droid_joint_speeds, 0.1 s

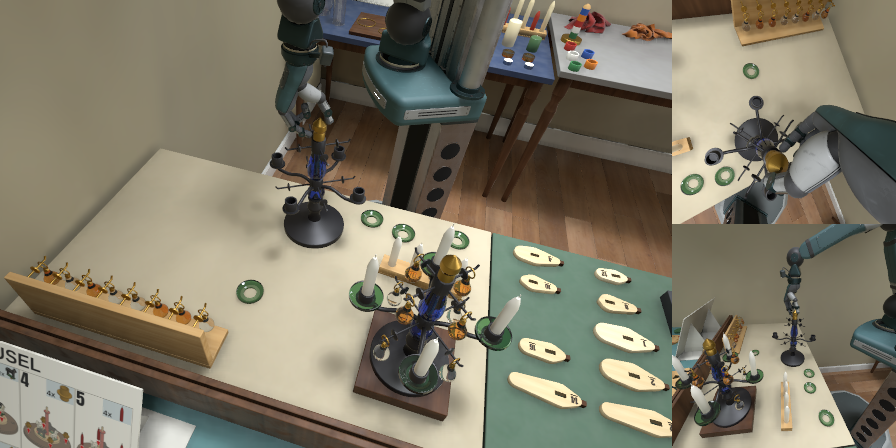R joints -44 19 99 63 47, 371 346 297, -60 3 -80, 79 -5 -60, 21, tips 15 22 124, 15 72 125, 7 43 72. Torso joints 651. Base. Camera 539 1039 785, -21 -64 -73, -97 23 8

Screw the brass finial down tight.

[-0.12, 0.17, -0.25, 0.08, -2.01, 0.78, 0.000, 0.000, 0.000, 0.000, 0.000, 0.000, 0.000, 0.000, 0.000, 0.000, 0.000, 0.000, 0.00]
